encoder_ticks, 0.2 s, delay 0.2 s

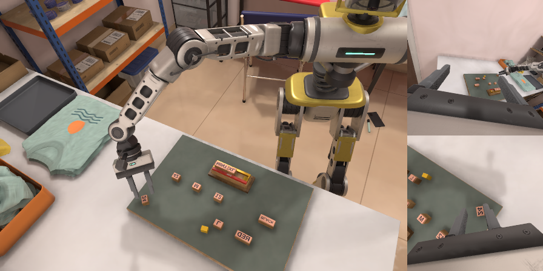R joints -59 130 -24 60 -138 -51 72, 458 -592 84, 50 24 -83, 43 -90 0, 37. L joints 57 36 -5 141 -106 87 35, 373 109 440, 66 -71 -24, -71 -70 13, 110. Torso joints 399. Base. Camera 801 -290 831, -60 -16 -78, -15 99 -8
1380,3522,1779,2734,484,1467,2871,37,2699,2456,1991,3650,845,3041,2444,110,399,0,0,2048

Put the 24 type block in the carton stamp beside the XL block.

1324,3511,1811,2688,500,1470,2884,37,2699,2456,1991,3650,844,3041,2444,110,399,0,0,2048
